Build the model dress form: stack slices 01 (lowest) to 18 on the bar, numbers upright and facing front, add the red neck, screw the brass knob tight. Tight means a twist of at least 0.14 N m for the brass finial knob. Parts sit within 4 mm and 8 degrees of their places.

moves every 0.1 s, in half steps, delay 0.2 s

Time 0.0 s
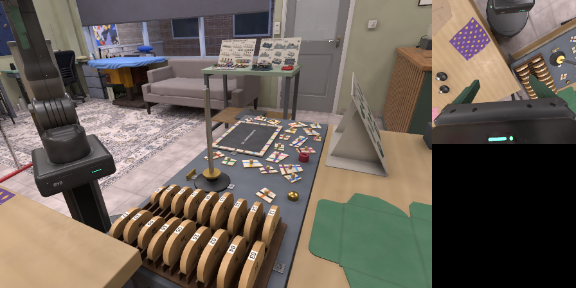C525 R392505371500600500580500560110e355452456

hold
B505503495
B516509482
R504500499 B530516466
B540520455
B542521452
B536518459
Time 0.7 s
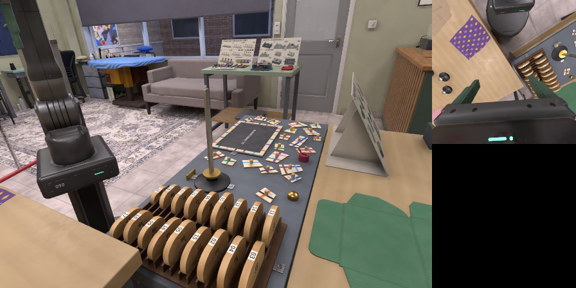C525 R393504364500600500584500554110e361452452

B523512474
hold
hold
R493498505
hold
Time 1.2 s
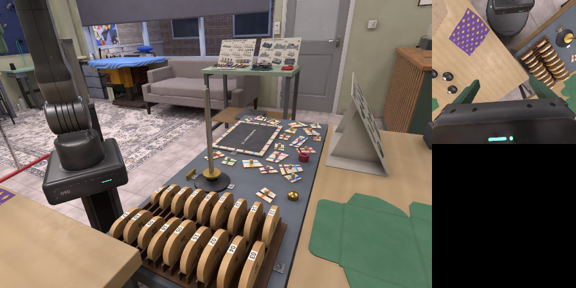C525 R396505352500600500589500546110e373452442

hold
hold
hold
R527510515500488500460
R555524531500476500460
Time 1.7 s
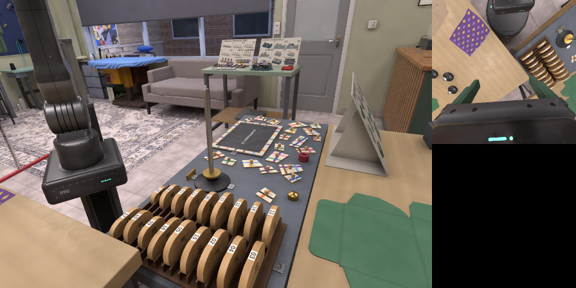C525 R395505353500600500589500546110e373452442

R577534542500468500460
R588538548503462500500
R595540552503458500460
R598542554501458498460
R597544556501458498468
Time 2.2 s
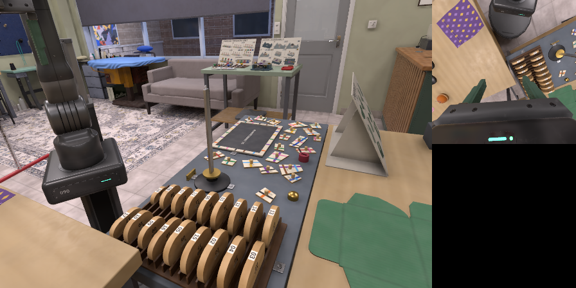C525 R415514363499600501571500570062e373452445

R596544557501458498500
R596546557501456498500
R596546557501458498500
R596544557500458497500
R594546559500458497500
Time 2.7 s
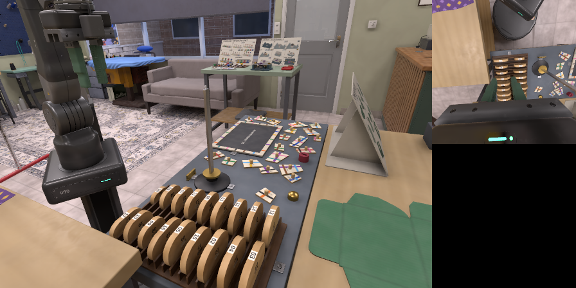C525 R441526378499600501539500592030e378452443

R593546560501458498500
R591546559501460498500
R584542555500462497500
R571536549500466497500
R557528541500474497500
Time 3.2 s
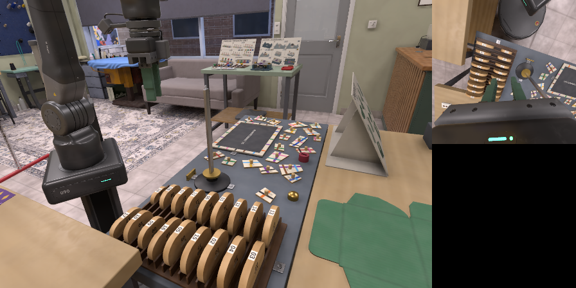C525 R465538394499600500503500600030e390454441

R544522529501480498500
R523512517
hold
hold
hold
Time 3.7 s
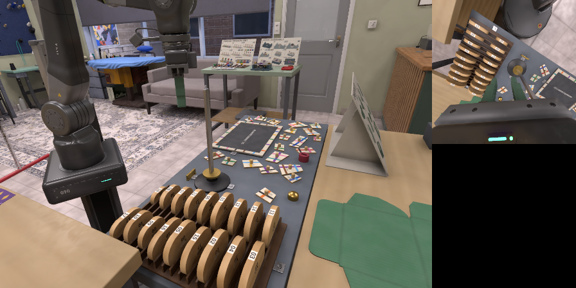C525 R475543401499600500488500599030e397456441

hold
hold
hold
R496498499
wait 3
R512524486500484500500
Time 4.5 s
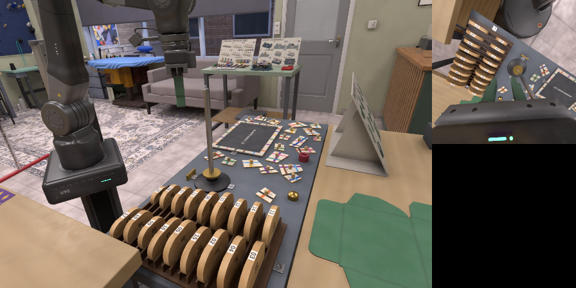C525 R475543401500600500488500599030e396456441

R526550469500468500500
R539574454500458500500
R541584448500450500500
R544592445500446500500
R544596445498446499500
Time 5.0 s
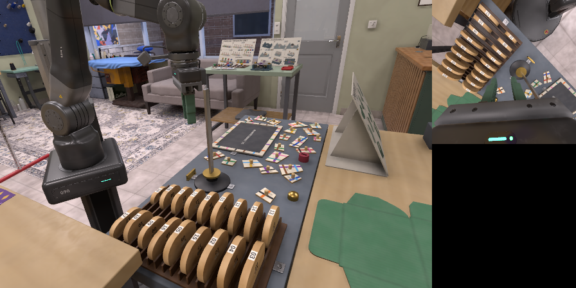C525 R482557392499600501459499591030e410460435

R544598445498446499500
R542594447500446497500
R538588449500448497500
R532578456500454497500
R522566468498468499500
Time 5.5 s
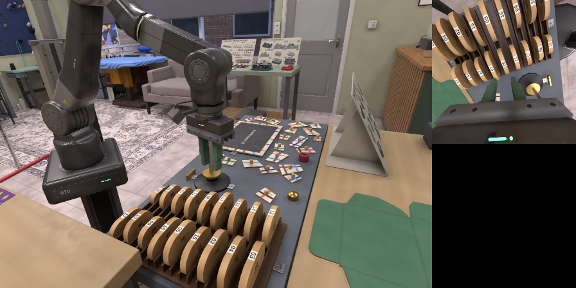C525 R493580379499600500424499565030e427471425

R514552480498480499500
R505530491
hold
hold
hold
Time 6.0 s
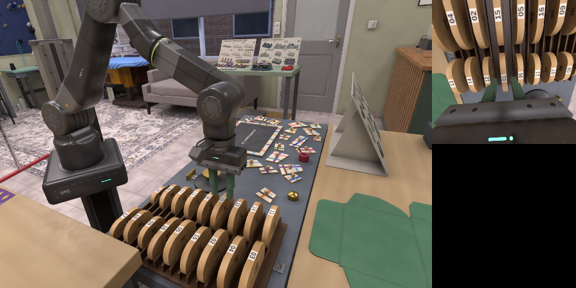C525 R498594373500600500412500547030e437481418

R497514500
R497530500
R497534500
R497526500
R497514500
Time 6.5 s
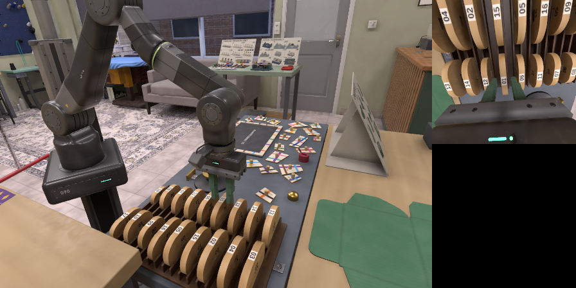C525 R498598373500600500412500547030e439483418

R497504500
hold
hold
R499498502500500500470
hold
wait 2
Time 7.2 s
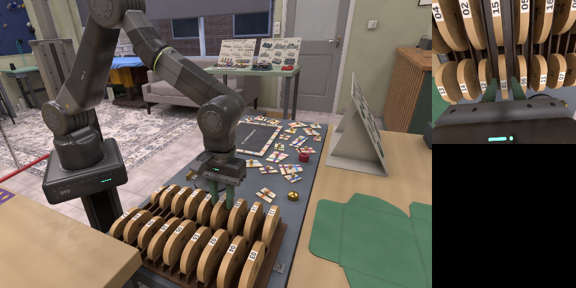C525 R498601373500600500412500547030e440484417

hold
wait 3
R497464500
R497428500
R497398500
R497388503498498496500
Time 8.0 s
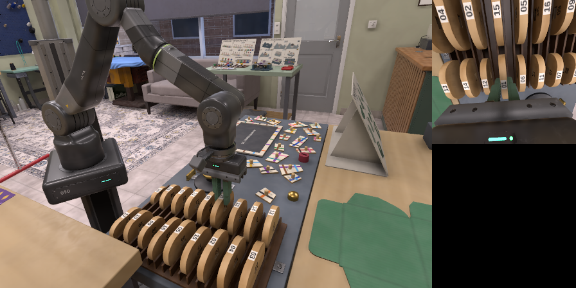C525 R498596373500600500412500547013e439483417

R494392513494496479500
R485404527491496461500
R483422535489494451500
R486438538489494448500
R490446539487494447500
